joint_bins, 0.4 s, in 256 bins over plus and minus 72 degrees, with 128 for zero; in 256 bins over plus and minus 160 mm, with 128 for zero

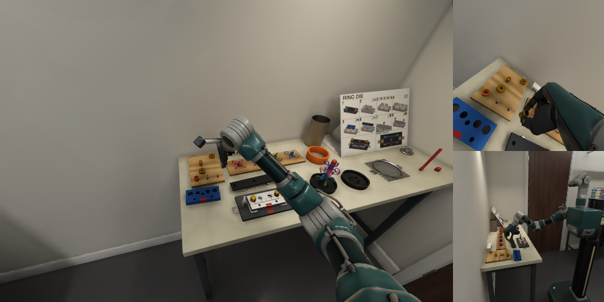R joints 52 27 -37 101 32 -94 36, 619 -100 115, 1 1 -100, 100 5 1, 3, tips 15 33 124, 16 58 125, 7 44 69, -10 41 61, -21 40 56. Torso joints 618. Base. Head -11 38. Camera 139 -19 552, 77 -15 -62, -19 -98 0

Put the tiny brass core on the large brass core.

106 153 144 159 140 127 130 0 128 129 128 128 127 128 128 128 125 128 129 126 128 129 126 128 128 128 128 128 128
